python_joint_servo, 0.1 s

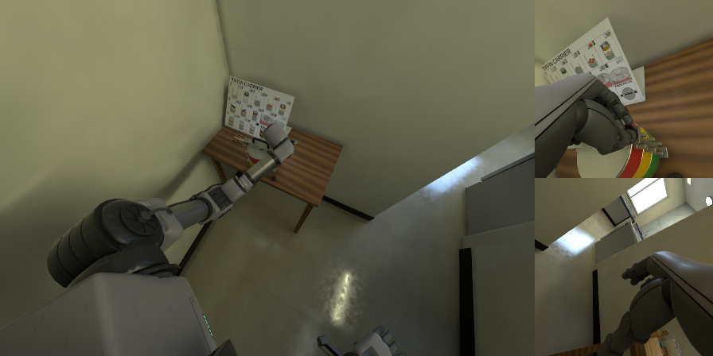R joints -29 13 132 160 54 -170, 362 -267 156, 25 -40 -88, 96 2 27, 96, tips 15 -12 123, 26 105 124, 5 106 125, -16 106 122, -40 102 103. L joints 21 20 85 -8 -81 49, 555 489 207, 1 0 -100, -61 -79 0, 5, tips 16 -35 124, 21 -57 126, 5 -53 123, -11 -40 66, -27 -38 59. Torso joints 587. Base. Head 55 60. Camera 198 55 883, 28 41 -87, 82 -57 0
right.servo_j([-0.499, 0.219, 2.300, 2.785, 0.935, -2.968])
right.gripper.move(0.096)
right.move_thumb(0.015, -0.012, 0.123)
right.move_index(0.026, 0.105, 0.124)
right.move_middle(0.005, 0.106, 0.125)
right.move_ring(-0.016, 0.106, 0.122)
right.move_little(-0.040, 0.102, 0.103)
left.servo_j([0.362, 0.349, 1.476, -0.147, -1.414, 0.856])
left.gripper.move(0.005)
left.move_thumb(0.016, -0.035, 0.124)
left.move_index(0.021, -0.057, 0.126)
left.move_middle(0.005, -0.053, 0.123)
left.move_ring(-0.011, -0.040, 0.066)
left.move_little(-0.027, -0.038, 0.059)
torso.move(0.587)
base.move(0.000, 0.000, 0.000)
head.move(0.967, 1.049)

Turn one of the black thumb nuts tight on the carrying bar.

right.servo_j([-0.500, 0.217, 2.302, 2.782, 0.935, -2.969])
left.servo_j([0.261, 0.511, 1.584, 0.278, -1.243, 0.380])
left.gripper.move(0.008)
left.move_thumb(0.015, -0.037, 0.124)
left.move_index(0.021, -0.057, 0.125)
left.move_middle(0.005, -0.060, 0.127)
left.move_little(-0.027, -0.038, 0.060)
